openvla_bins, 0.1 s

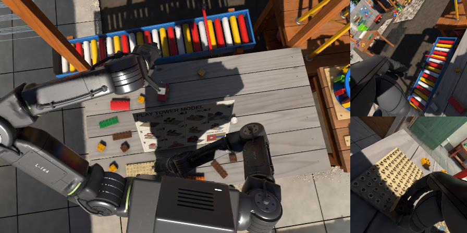R -61 246 1101, -1 18 98, -99 11 -3, 27, tips 13 20 104, 20 59 105, 5 59 105, -9 35 47, -18 35 43. L -66 -143 665, -2 18 98, -31 94 -17, 81, tips 13 10 103, 18 -89 104, 3 -90 105, -11 -90 102, -24 -88 86. Base. Camera 1933, 1 -17 -98

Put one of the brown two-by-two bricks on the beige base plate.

128 128 128 128 128 128 38 128 128 128 128 128 128 128 128 128 128 128 128 128 128 128 128 128 128 128 128 128 255 128 128 128 128 128 128 128 128 128 128 128 128 128 128 128 128 128 128
